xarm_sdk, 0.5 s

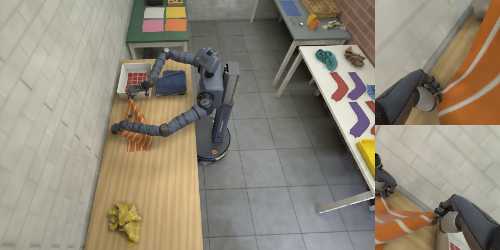R 661 67 168, 41 6 -91, 90 12 42, 0, tips 16 49 121, 22 57 125, 4 53 124, -13 51 122, -28 53 109. L 748 295 13, 4 -1 -100, -92 39 -4, 0, tips 16 -43 121, 21 -57 124, 4 -60 124, -12 -58 122, -28 -60 110. Base. Camera 152 1093 1423, 3 -53 -85, -100 -4 -1
right.set_servo_cartesian([660.9, 67.1, 167.9, 155.2, -0.1, 97.9])
right.set_gripper_position(0)
right.move_thumb(15.7, 49.0, 121.2)
right.move_index(22.2, 57.1, 125.4)
right.move_middle(3.5, 52.7, 123.8)
right.move_ring(-12.7, 50.6, 121.5)
right.move_little(-28.0, 52.7, 109.3)
left.set_servo_cartesian([748.4, 295.1, 12.9, -177.5, 0.3, -113.0])
left.set_gripper_position(4)
left.move_thumb(15.9, -43.3, 121.2)
left.move_index(21.1, -57.4, 124.0)
left.move_middle(4.2, -60.2, 124.0)
left.move_ring(-12.5, -58.0, 121.6)
left.move_little(-27.9, -60.0, 109.6)
base.move(0.0, 0.0, 0.0)

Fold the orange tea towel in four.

right.set_servo_cartesian([661.4, 67.3, 167.6, 155.2, -0.1, 97.9])
right.move_thumb(18.3, 69.3, 110.1)
right.move_index(19.8, 40.6, 118.6)
right.move_middle(4.1, 48.5, 121.8)
right.move_little(-27.9, 52.7, 109.3)
left.set_servo_cartesian([747.8, 296.1, 8.8, -177.8, 0.3, -113.0])
left.set_gripper_position(0)
left.move_thumb(18.8, -64.9, 111.0)
left.move_index(19.7, -42.7, 119.4)
left.move_middle(4.1, -52.0, 121.3)
left.move_ring(-12.5, -53.9, 121.7)
left.move_little(-28.0, -55.8, 109.6)
